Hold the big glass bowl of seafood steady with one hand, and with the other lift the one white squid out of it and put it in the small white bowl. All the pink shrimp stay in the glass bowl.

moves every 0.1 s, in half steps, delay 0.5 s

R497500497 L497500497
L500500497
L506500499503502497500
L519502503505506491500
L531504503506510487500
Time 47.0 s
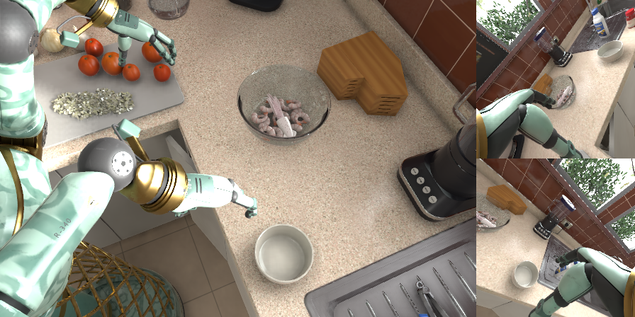C561 R490628299500600500600500507081t513490603i518589604m503590605e442581246 L453641384500600500400500493081t513510603i518411604m503411605e429578335

L545506506508512481500e510506519
L555508509512512476500e514508524
L565508510513512472500e514508527
L573506509515512466500
L576506512518508463500
L578504513518502463500e512514536
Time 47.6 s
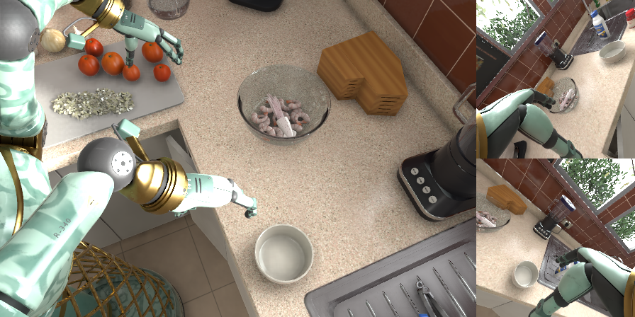C561 R490628299500600500600500507081t513490603i518589604m503590605e442581246 L458642385506600503400506497081t513510603i518411604m503411605e430578337

L577504514518494463500e511514540
L570506516517488464500e511518543
L561510520513482469500e511522543
L555516522511474475500e511524543
L543522520505468481500e511524543
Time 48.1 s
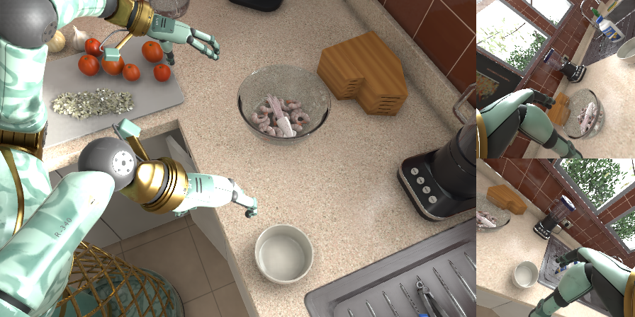C561 R490628299500600500600500507081t513490603i518589604m503590605e442581246 L478644389534593513406533510081t513510603i518411604m503410605e433580345

L530530517499464489500e508526543
L518540513494464498500e507528542
L510548503488466505500e506530539
L504552493481468513500e503528537
L498552483476474516500e500528534
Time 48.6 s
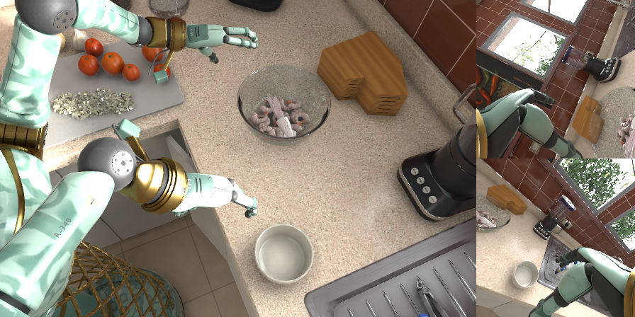C561 R490628299500600500600500507081t513490603i518589604m503590605e442581246 L497646395555578530418556507081t513510603i518411604m503410605e435585355

L493550474473480519500e500528531
L493544465473486519500e498526527
L494536461473492519500e498524524
L495530459476498519500e499520520
L496522458479502516500e500518516
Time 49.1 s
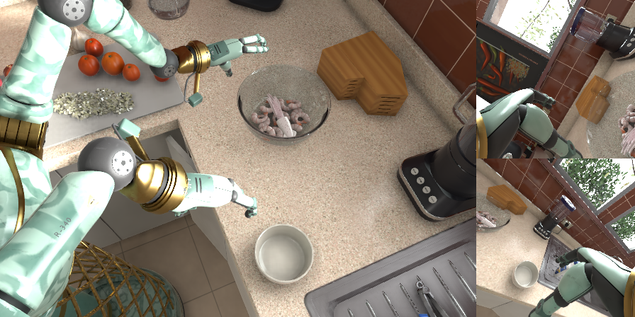C561 R490628299500600500600500507081t513490603i518589604m503590605e442581246 L504657399545578543422558477081t513510603i518411604m503410605e436592366

L496514461480502512500e498516514
L497508466481504510500e500514513
L497504472485504508500e501510508
L498502477491504505500e503506503
L499500486e504506501
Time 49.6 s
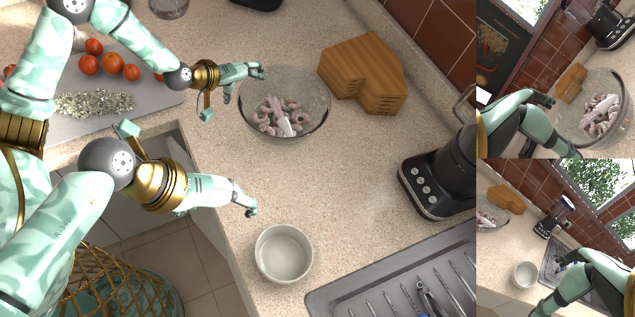C561 R490628299500600500600500507081t513490603i518589604m503590605e442581246 L502671389522595524418531453081t513510603i518411604m503410605e434597373

L498500493497502500500e504504501
L497500497
hold
hold
hold
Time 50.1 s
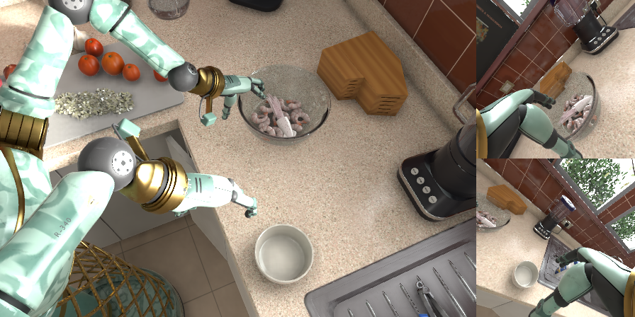C561 R490628299500600500600500507081t513490603i518589604m503590605e442581246 L502674380514599509414516452081t513510603i518411604m503410605e433600376

hold
L495498496
L494498495
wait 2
L497510500t500497501i500503501m500503500
L497524503t500489501i500511501m500512500
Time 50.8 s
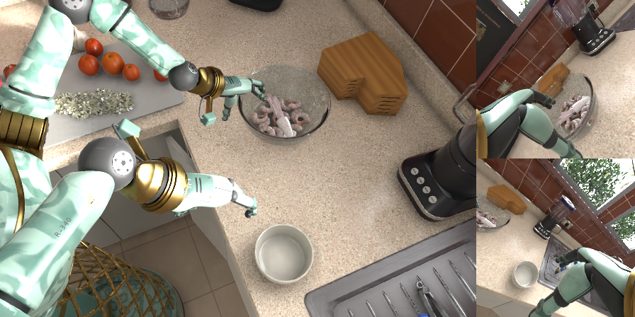C561 R490628299500600500600500507081t513490603i518589604m503590605e442581246 L502674379513599507414515452081t513510603i518411604m503410605e433600376

L499540504502504501500t500488501i500511501m500512500
L501548506500504503500t500487500i500511500m500512500
L501546506t500490500i500510500m500512500
L500538503500502500500t500488500i500511500m500512500
L500528500t500487500i500511500m500512500
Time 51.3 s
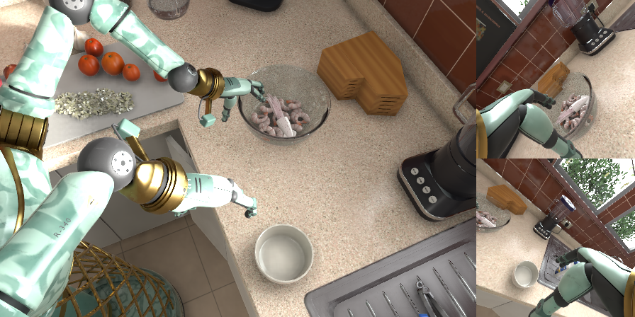C561 R490628299500600500600500507081t513490603i518589604m503590605e442581246 L502675379513599507414515452081t513509604i518413605m503412605e433600377

L498520499t500488500i500511500m500512500
Lt500490500i500512500m500512500
Lt500490500i500513500m500512500
Lt500490500i500507500m500506500
L497500497t500496500i500507500m500506500
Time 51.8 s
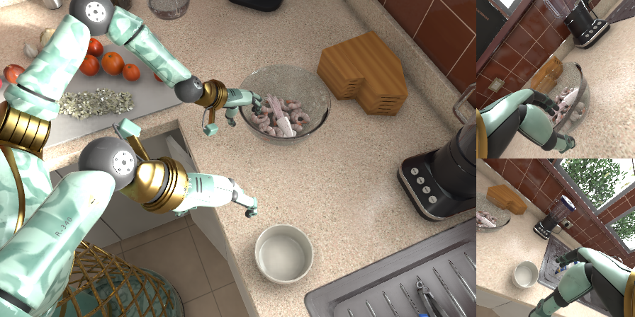C561 R490628299500600500600500507081t513490603i518589604m503590605e442581246 L503687381512599507412514454046t513490605i518431606m504432605e437609379

Lt500495500i500507500m500506500
Lt500495500i500507500
Lt500494499i500508499m500502499
Lt500494499m500500499
Lt500495500i500502500
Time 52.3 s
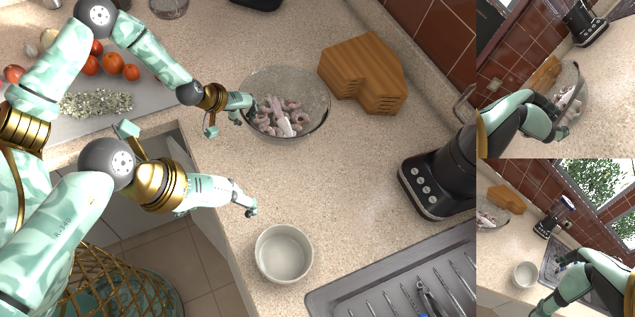C561 R490628299500600500600500507081t513490603i518589604m503590605e442581246 L503689381512599507412514455015t513474605i518447606m504447606e438611379

Lt500497499i500504499m500501500
Lt501487495i499511495m500505498
Lt503479489i498518491m500508496
Lt503476487i498519490m500508496
Lt503476488
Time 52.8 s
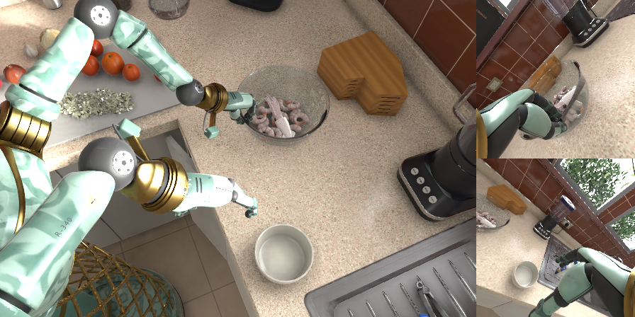C561 R490628299500600500600500507081t513490603i518589604m503590605e442581246 L503689381512599507412514455003t513469604i518455606m504452605e438611379

L491498495i498518491
L484498492m501506498
L473498485t504476488
L464498481
L455498476
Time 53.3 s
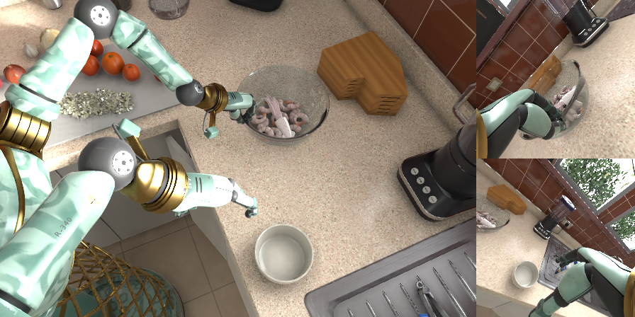C561 R490628299500600500600500507081t513490603i518589604m503590605e442581246 L503689381512599507412514455000t512467604i518457605m503455604e438611380

L448500472e476508516
L443500471
L443500471
L449500473
L457500477
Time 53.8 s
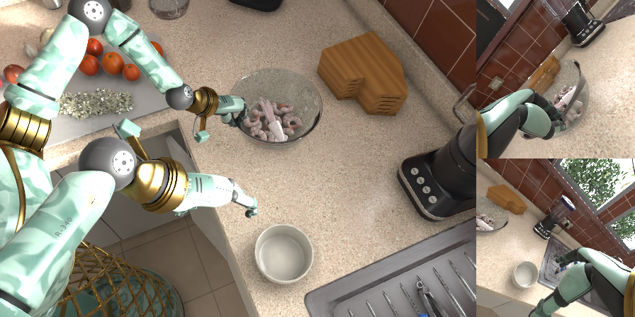C561 R490628299500600500600500507081t513490603i518589604m503590605e441581246 L497689378513599507412515455000t512467604i518457605m504454605e435611382

L469500482
L477500486
L485500493
L491500495
hold
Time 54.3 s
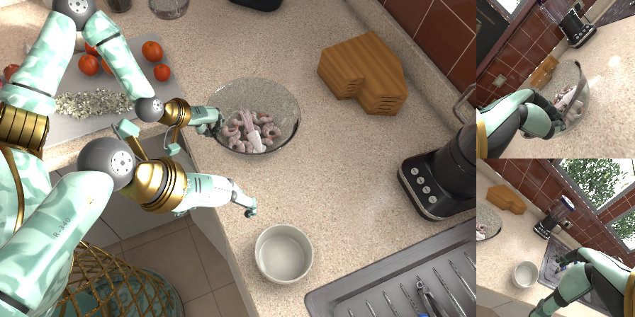C561 R490628299500600500600500507081t513490603i518589604m503590605e442581246 L483689371513599507412515455000t512467604i518457605m504454605e427612386

hold
R498506506503494497500t500504501i500496501m500496500 Lt503482492i498514493m500505497
R498516514504488495500t500512501i500488501m500488500 Lt501494498i499505498m500502499
R499524526505480494500t500511501i500487501m500488500 Lt500501500i499499500m500499500
R499532536506474492500t500512500i500489500m500488500 L498498499t499502500i498498500m500498500
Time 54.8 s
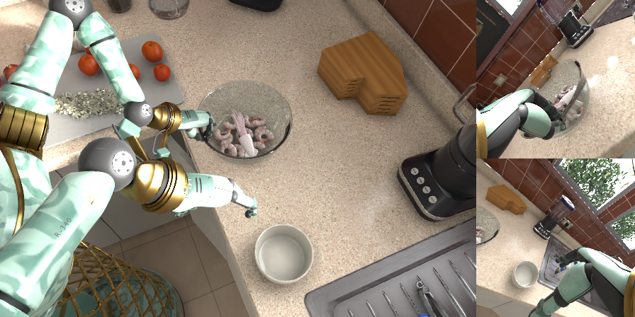C561 R490628299500600500600500507081t513490603i518589604m503590605e442581246 L479689369513599507412515455000t512467604i518457605m504454605e425613387

R497536541508470491500t500511500i500490500m500488500 L497496497t500503500i500497500m500496500
R497536544509468489500t500512500i500489500m500488500 L497494497t500503500i500496500m500495500
R500538544509468489500t500513500i500489500m500488500 L497482497t500512500i500485500m500488501
R500538544509468489500t500504500i500499500m500499500e526520519 L495470496t500514501i500483500m500486501e483484499
R498538543509468489500t501515497i500491498m500495498e526522519 L500460497497502500500t500512500
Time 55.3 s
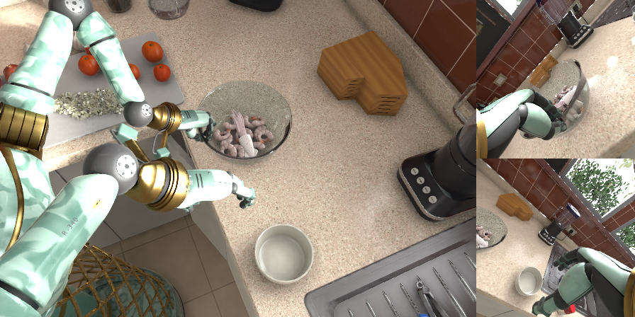C561 R491631303503600503599497516067t513499605i518578606m503580605e443582247 L479689369513599507412514455001t513468604i518456606m504454604e425612387

R499538541509470489500t500503500i500496500m500496500e525524523 L512456502496506502500
R500538544511470491500t500502500i500497500m500498500 L535468511493516505500
R500538544511468491500t501513497i500490498m500494499 L557484519486522507500
R500538544509468489500t500499500i500501500m500499500 L567492522484526507500
R501538543509468489500i500502500 L567494522484526507500
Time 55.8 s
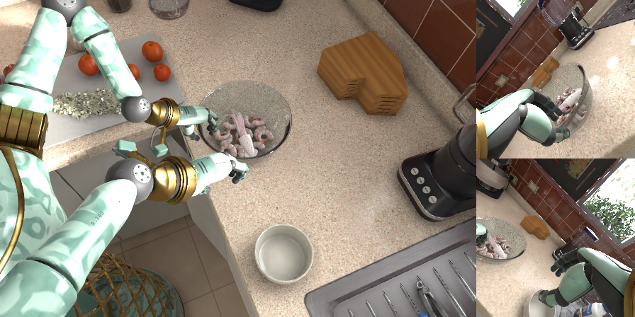C561 R491642318511599513587484546038t513515605i518565606m503565605e447585250 L479684369512599507412514455028t512480605i518440606m503440605e423610387

R501538543509468489500 L561494520486522504500
R499536541509468489500 L555490512489520501500
R499536541510468488500 L540490505492516501500e577502426
R498538543510468488500 L521492500494510501500e550514459
R497536541509470489500 L506496499496504499500
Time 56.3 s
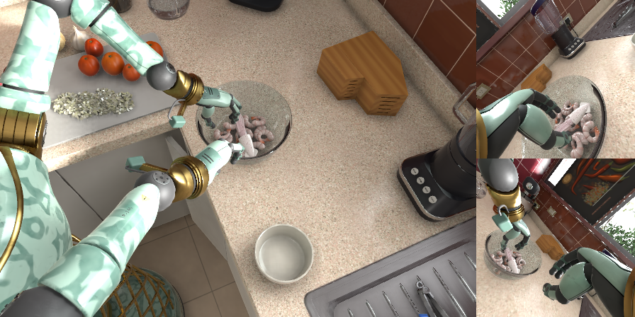C561 R492653332514596525568472568022t513524603i518557605m503560604e454592256 L492679373506600494405504470035t512485604i518436606m503437605e424601381

R496530539508474491500
R495524527505480494500 L494502498500500500500
R497516513504488495500
R499508502503494497500 L497500495
R498502496
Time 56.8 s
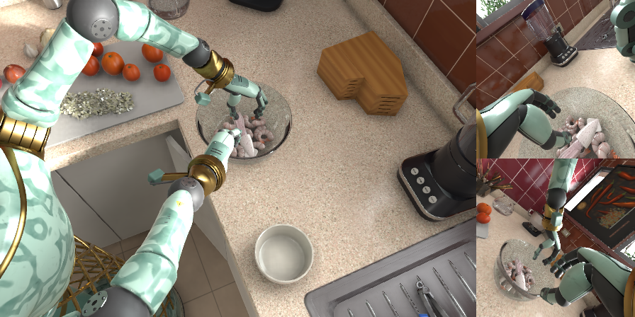C561 R494664345514592537541461582029t513519604i518561605m503561605e464609260 L504677376502599485401499484035t512485604i518436606m503437605e444596363

hold
hold
hold
hold
R494500495
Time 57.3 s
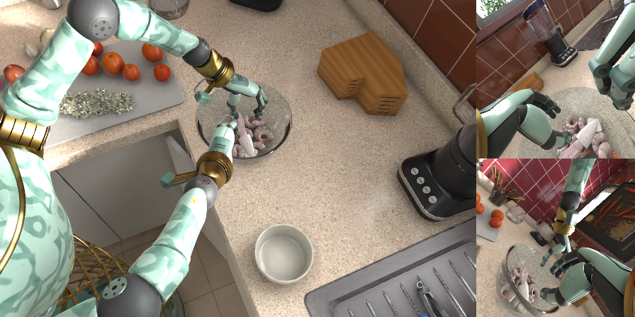C561 R494669351513590542527456586029t513519604i518561605m503561605e465619264 L504677377502599484401499485035t512485604i518436606m503437605e444597363

R492500491 L494500498
hold
hold
hold
R494502498
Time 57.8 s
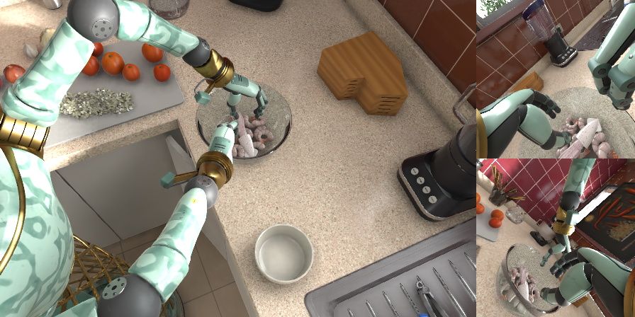C561 R493669351513590542527456586029t513519604i518561605m503561605e465619264 L504677377502599484401499485035t512485604i518436606m503437605e444597363

R491510498507500498500
R493520496517500496500
R497534495525500492500
R499544494532500490500
R499548494533500489500
R498550496533502489500t500503500i500497500m500496500
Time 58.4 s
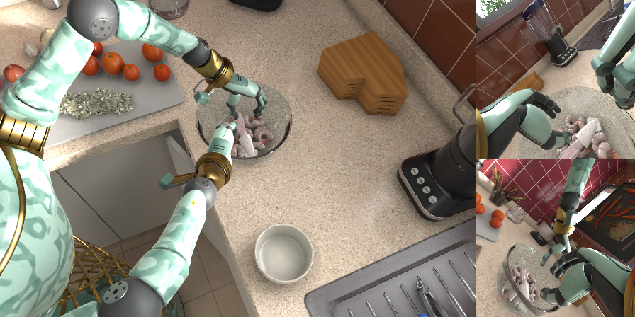C561 R493669351513590542527456586029t513519604i518561605m503561605e466619264 L504677377502599484401499485035t512485604i518436606m503437605e444597363

R500552500529502490500t500504500i500496500
R499550504522502492500m500496500
R498536509514502496500t500503500i500496500m500496500
R498522509t500503500i500496500m500496500
R499510504t500503500i500496500m500496500
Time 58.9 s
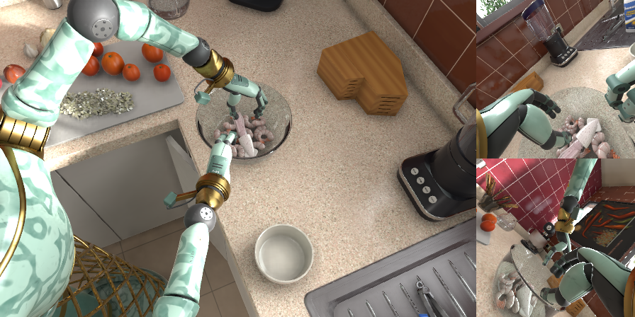C561 R493678351519576562523435573029t513519604i518561605m503561605e466651254 L504677376502599484401499485035t512485604i518436606m503437605e444597363

Rt500503500i500496500m500495500
Rt500503500i500496500m500495500
Rt500503500i500496500m500495500
Rt500503500i500496500m500495500
Rt500503500i500496500m500500499
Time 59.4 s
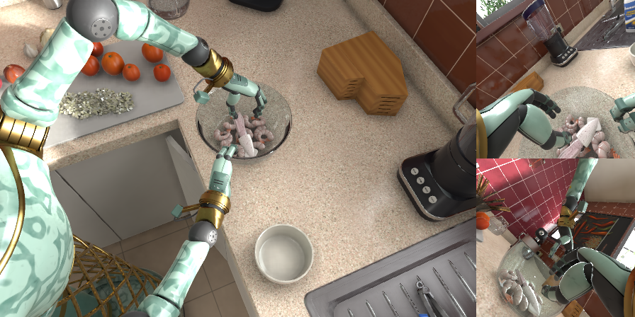C561 R494689354524563574520422560019t513523604i518555605m503555605e455666260 L504677377502599484401499485035t512485604i518436606m503437605e444597363

R495498496t499504500i500495500m500501499
Ri500499500m500501500
Rt499500500i500499499
R495498496t501508497i499493497m500497499
Rt502517493i499487495m500494497
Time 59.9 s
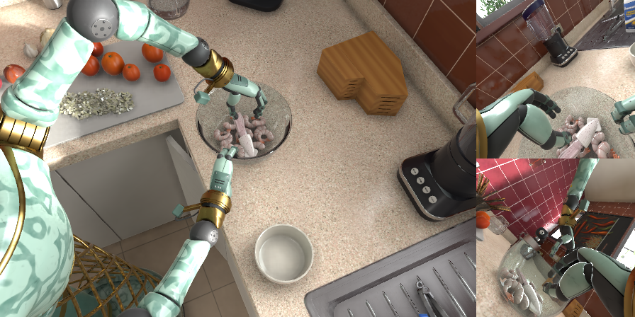C561 R494689354524563574520422560009t513528604i518549605m503549606e455665261 L504677377502599484401499485035t512485604i518436606m503437605e444597363

Rt503522490i499484493m500492496
L497506497
R494496495 L495520496
L495538496
L497556495
L497570495501498498500
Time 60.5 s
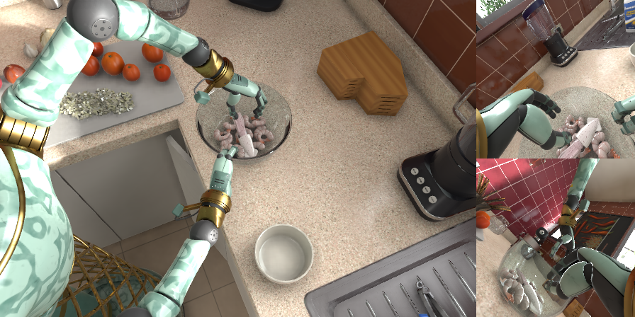C561 R494689354524563574520423560002t513532603i518546605m503548604e455665261 L504677377502599484401499485035t512485604i518436606m503437605e444597363

L495574493
L494568495
L495554496501498498500
L494540495t500495501i499506500m500505500
L494528495
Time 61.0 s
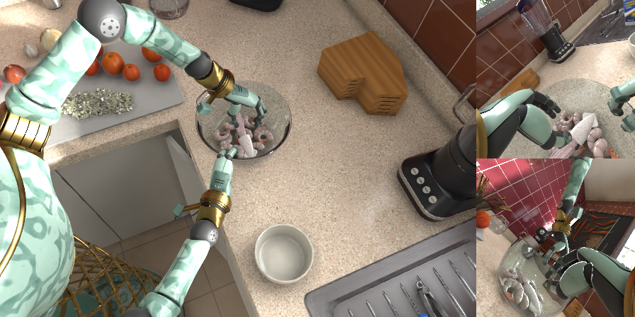C561 R494689354524564573520423560001t514533603i521545605m503547604e456665261 L504688376502599484401499485035t512485604i518436606m503437605e444602369

Ri495485493 L495518493t500495500i500506500m500505500
Lt500494500i500506500m500505500
Lt500494500i500506500m500505500
Li500506500m500505500
Lt500494500i500507500m500505500
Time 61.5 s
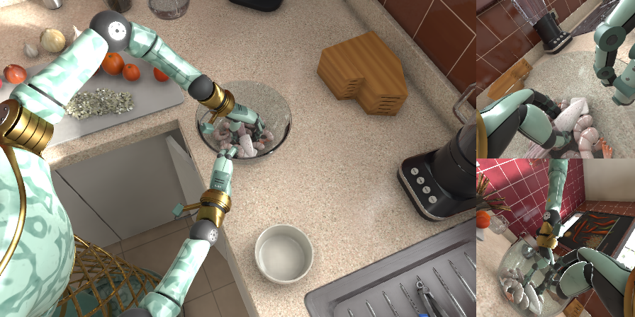C561 R494689354524564573520423560001t514532603i521545605m503547604e456665261 L504703377502599485401500483031t512483605i518439606m504439605e440621381

Lt500493499i500507499m500505500
Lt500492499i500508499m500505500
Lt500495499i500508499m500506500
Lt501496499m500506499
Li500502499m500506499
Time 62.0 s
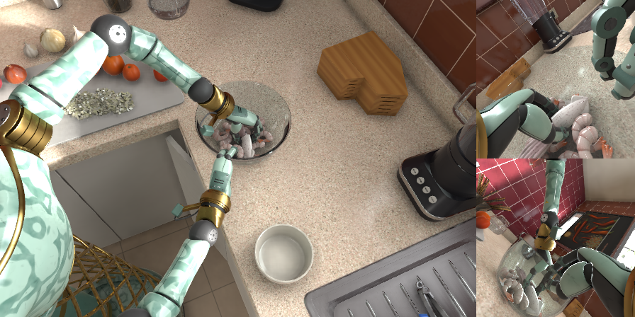C561 R494689354524564573520423560001t514532603i521545605m503547604e456665261 L504704377503599485401500483019t512477605i518447606m504446605e440623382

Rt503520491i495484492m501494497 Lt501496499m500506500
L494500495m500505500
Lm500506499
Lm500507499
Lt501492499i499505499m500502499
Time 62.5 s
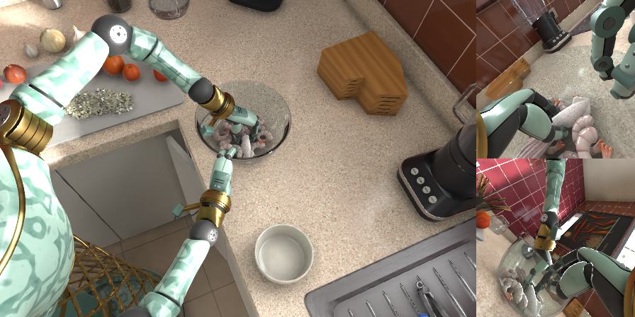C561 R494689354524564573520423560001t514532603i521545605m503547604e456665261 L504705376503599485401500483012t512477605i518452607m504453606e440623382

Lt501487497i499507498m500503498
Lt501486496i499508497
Lm500504498
Lt501488497i500507498
L494500492
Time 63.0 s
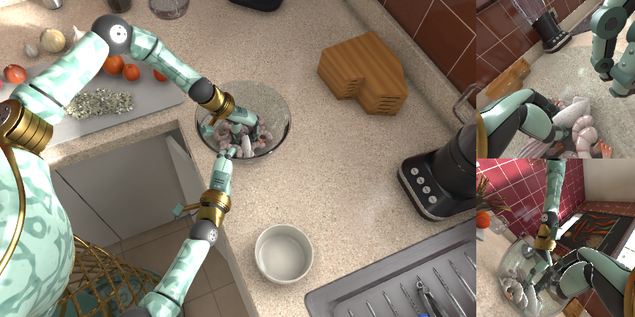C561 R494689354524564573520423560001t514532603i520545605m504547604e456665261 L504705376503599485401500483010t513477605i518451606m503458606e440623382

hold
L494500492
Lt501488497
hold
L494498495
L494486495m501504498
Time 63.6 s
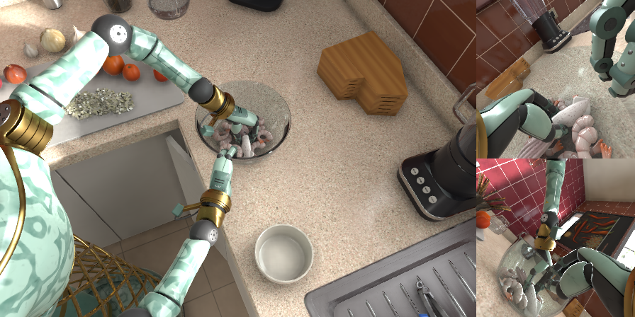C561 R494689354524564573520423560001t514532603i520545605m504547604e456665261 L504705376503599485401500483006t513474605i518453606m503458606e440623382

L495470493
L496450492
L494432492
L494414495500500500500e538404414
L494400498i499507498e536408397
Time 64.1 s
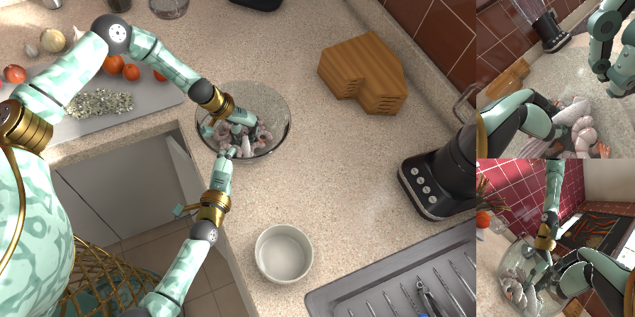C561 R494689354524564573520423560001t514532603i520545605m504547604e456665261 L504705376503599485401500483005t513473605i518454606m503458606e439623382

L494400498e519430412
L493416496e508456434
L494440498m500505498
L496462499
L496482499
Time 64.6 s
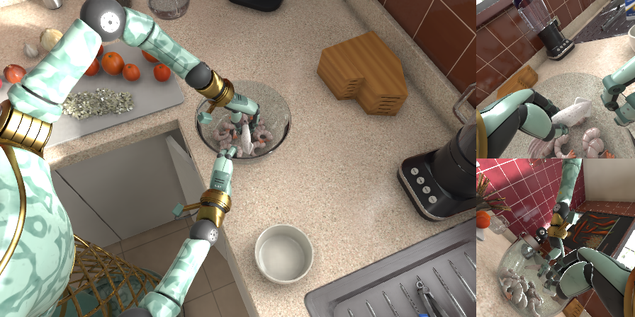C561 R494689354524564573520423560001t514532603i520545605m504547604e456665261 L504689376503599484401500483005t513473605i518454606m504458606e443605372

L497494497
hold
hold
hold
Lt501488496
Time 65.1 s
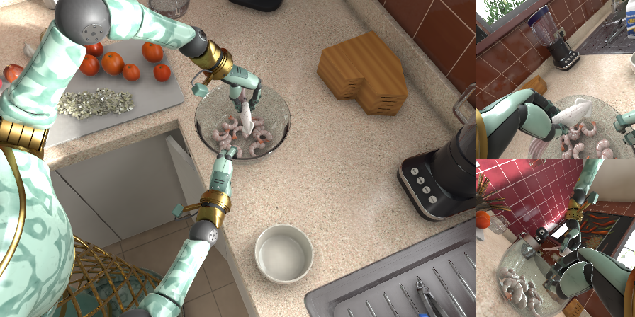C561 R494689354524564573520423560001t514532603i520545605m504547604e456665261 L504668376503599485401500483005t513473605i518454606m503458606e443591356

hold
L498498499
Rt504520491 Lt501488497
hold
L495500496
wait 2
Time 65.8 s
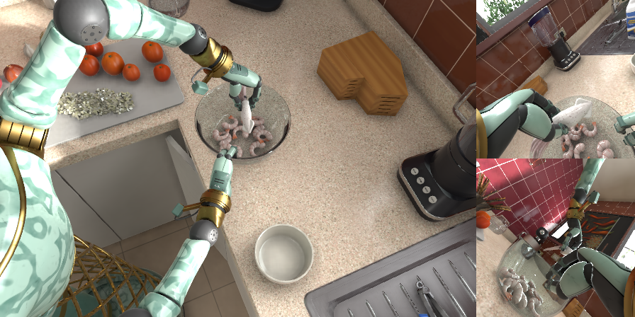C561 R494689354524564573520423560001t514532603i520545605m504547604e456665261 L504668376503599485401500483004t513473605i518454606m503458606e443591356

L498498483i499507497
L501498467497502500500
L508498447497506500500
L512496429496506499500
L512496414496508499500
L514496405494510501500e516502459
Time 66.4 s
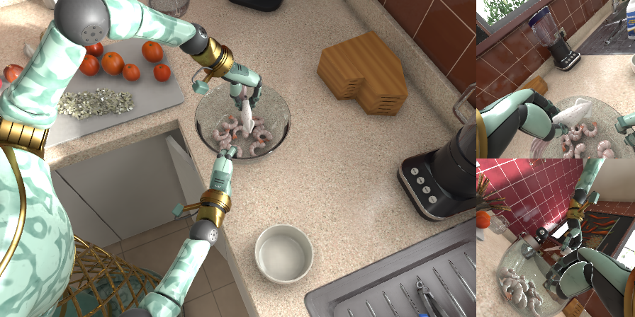C561 R494689354524564573520423560001t514532603i520545605m504547604e456665261 L504668376503599485401500483004t513473605i518454606m503458606e443591356

L515496403493510499500e520506454
L514498402493510499500
L514498402493510499500
L515496403494510498500
L515496403494510498500
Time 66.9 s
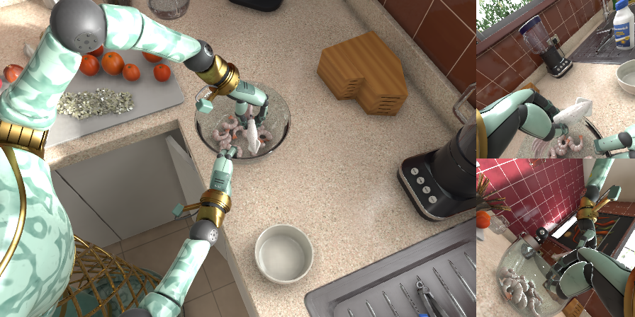C561 R494689354524564573520423560001t514532603i520545605m504547604e456665261 L507667363502598482401500487004t513473605i517455605m503459606e444589350

L515496403493510499500
L515500403494510501500
L514504402494510501500e517528457
L514514405493508499500e522532474
L515524411494508498500e527540481
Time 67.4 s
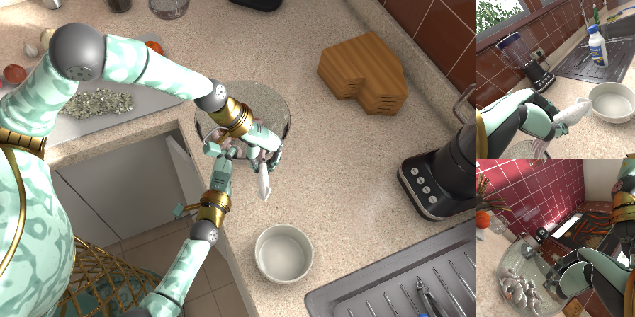C561 R494689354524564573520423560001t514532603i520545605m504547604e456665261 L512666336500597477400499497004t513473605i517455605m503459606e447590337

L512538427e530546483
L508546444498502499500e529548487
L504538461497502500500
L501524474
L497512487
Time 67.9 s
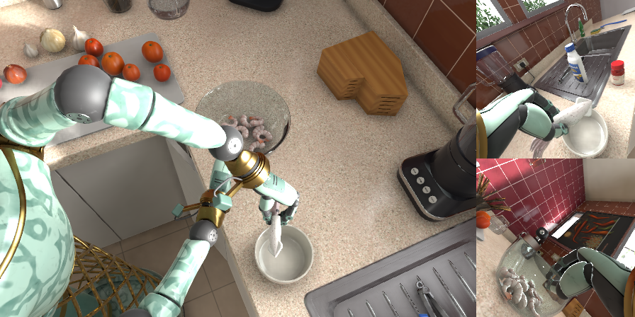C561 R494689354524564573520423560001t514532603i520545605m504547604e456665261 L517668307497596471400499506004t513473605i517455605m503459606e450595324

L497504497500500497500
hold
hold
hold
L493512502
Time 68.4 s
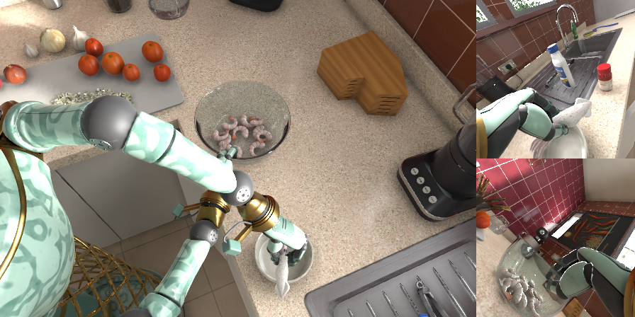C561 R494689354524564573520423560001t514532603i520545605m504547604e455665261 L520677293496595469400499510004t513473605i517455605m503459606e455604320

Rt505521491 L495528503
L495540506
L495544509
L496540520
L497534531503502500500
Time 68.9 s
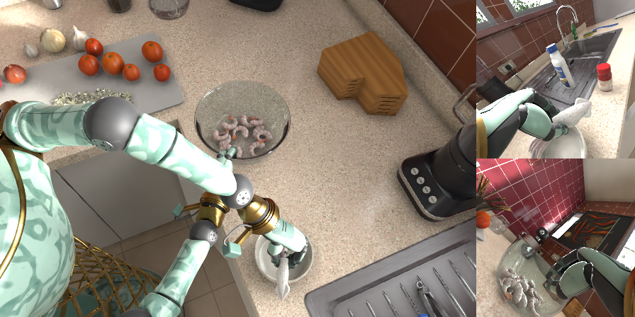C561 R494689354524564573520423560001t514532603i520545605m504547604e455665261 L521678292497595469400500510004t513473605i517455605m503459606e456604321

L499526536
L497520534506500499500
L496522530510500498500
L496526523513500497500
L497530510516498500500
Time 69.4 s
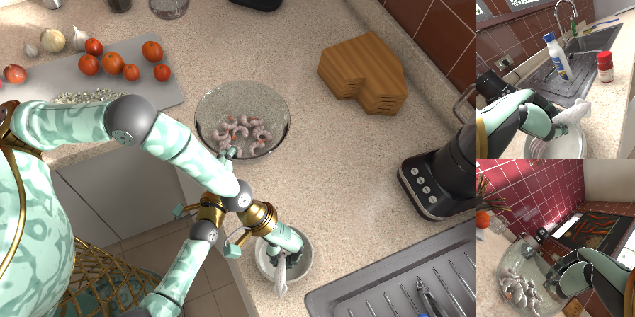C561 R494689354524564573520423560001t514532604i520545605m504547604e455665261 L521687294497595469400500510004t513473605i517455605m503459606e460611328

L494532501518498500500i500506498
L494526495515500497500t501492497i500502499m500499499
L495518496513500497500t500500499i501493500m500490500
L493510499t500506499i500488500m500485500
Lt500507500i500489500m500486500
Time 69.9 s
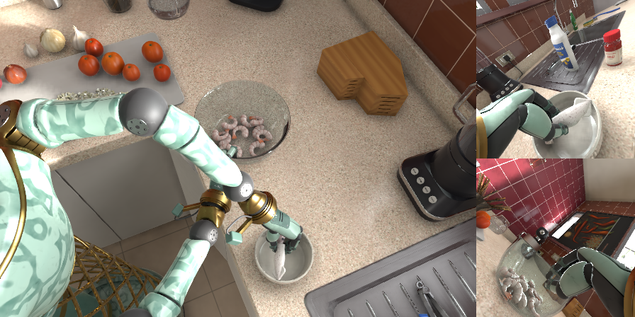C561 R494689354524564573520423560001t514532604i520545605m504547604e456665261 L522695304498597476401500511004t513473605i517455605m503459606e462616333

Lt500507500i500492500
Lt500503500i500497500
L494500501
Rt504519492m500494498
Rt502509497i498493497m500497499 Lt500505500i500495500m500495500
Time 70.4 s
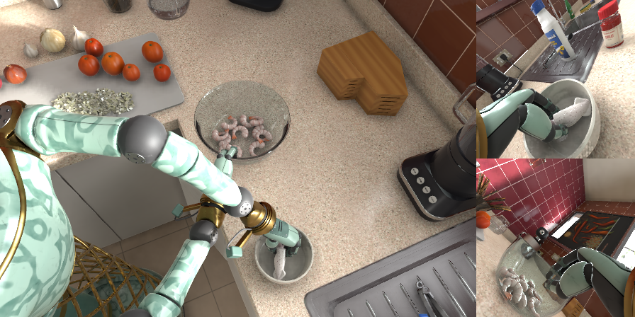C561 R494689354524564573520423560001t514532604i520545605m504547604e456665261 L522702304498599488401500510013t512475605i518448606m503451605e462619324

Rt500499500i500501500m500501500 L494498501
Rt500498500i500502500m500502500 L494490501
Rt500498500i501503500m500503500 L494478501
R495496493t500497500i501503500m500504500 L493466502
R494494492t500490500i501511500m500510500e509492495 L492454504
R493486489t500485500i499518499m500513500 L492434506
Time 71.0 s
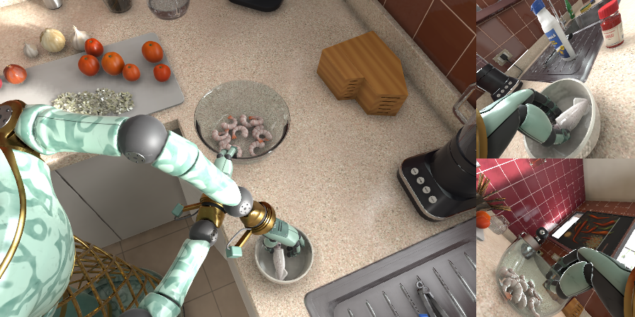C561 R494689354524564573520423560002t514532604i519545605m504547605e455665261 L522702304499599488401500510028t512481605i518440606m503441605e462619324

R493476484t499488500i498514500 L491414511
R489466473i498507500 L483412527501498498500
R487460463 L477422549501492498500
R486466444499504502500i499499500 L471442572503486500500
R486476423496508502500t500498500i499501500m500502500e481530426 L466466591505484497500
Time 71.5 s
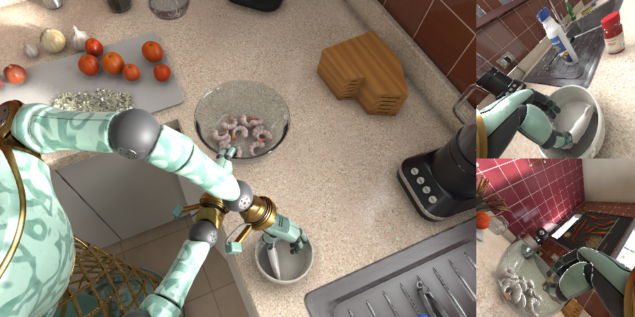C561 R494688354524563574520422560013t514527604i520551605m504553605e456665260 L522694304499599488400500510036t512485604i518436606m503437605e460613323

R485482409494510501500t500490500i499509500m500510500e469534422 L463484597505482497500
R484486403494512501500t500482500i500518500m500518500e469524419 L460492597505480497500
R486488402496512502500t500479500i500521500m500524500e469512419 L455496598507480495500
R486488402495512503500t500483499e469500422 L449500595508478496500
R488490412495512503500i500508499 L441506589508476496500
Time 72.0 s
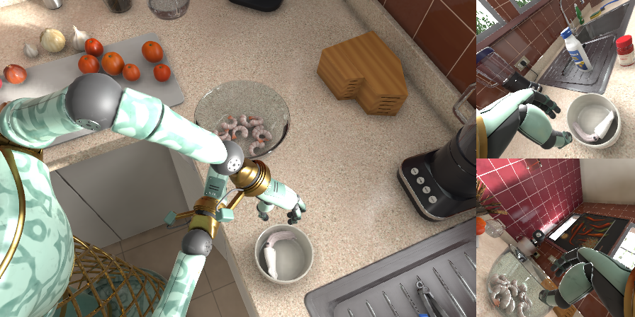C561 R492680345525564573521423560036t513515604i518564605m504563605e458667248 L518673315500599489400501504036t512485604i518436606m503437605e451596326

R490492424496510502500t500496499i500503499 L432512581508474496500
R492494444496506502500 L424520575508474496500
R494496464497504500500 L420524568508472496500
R495498481 L424522559508474496500
R499500492500502500500 L434520551508478496500e469518547
